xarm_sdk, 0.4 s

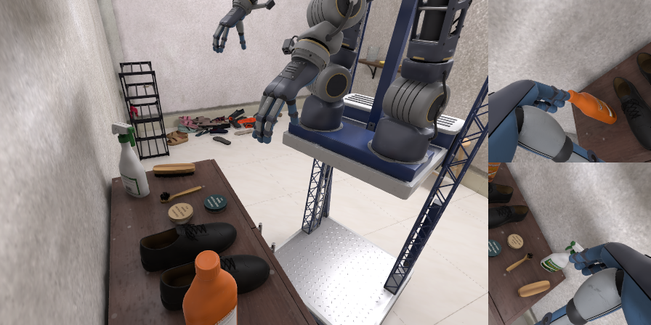R 416 -372 470, 0 0 -100, 100 0 0, 81, tips 13 -10 103, 18 89 104, 3 90 105, -11 90 102. L 649 46 399, 0 0 -100, -100 0 0, 81, tips 13 10 103, 18 -89 104, 3 -89 105, -11 -90 102. Camera 991 335 592, -57 -63 -52, -75 66 1
right.set_servo_cartesian([416.2, -371.8, 470.3, -179.9, 0.0, 90.0])
right.set_gripper_position(850)
right.move_thumb(12.5, -10.3, 103.3)
right.move_index(17.8, 89.0, 104.3)
right.move_middle(3.3, 89.6, 105.3)
right.move_ring(-10.6, 89.9, 102.2)
left.set_servo_cartesian([649.5, 46.3, 398.7, 179.9, 0.0, -90.0])
left.set_gripper_position(850)
left.move_thumb(12.6, 10.3, 103.3)
left.move_index(17.8, -89.0, 104.3)
left.move_middle(3.4, -89.5, 105.3)
left.move_ring(-10.6, -90.1, 102.1)

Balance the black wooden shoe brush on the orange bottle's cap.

right.set_servo_cartesian([424.0, -376.3, 456.8, -179.9, 0.0, 94.0])
right.set_gripper_position(808)
right.move_thumb(12.5, -5.3, 104.3)
right.move_index(17.7, 82.5, 105.4)
right.move_middle(3.3, 84.6, 105.3)
right.move_ring(-10.6, 84.9, 102.2)
left.set_servo_cartesian([643.1, 61.6, 401.1, 179.9, 0.0, -90.0])
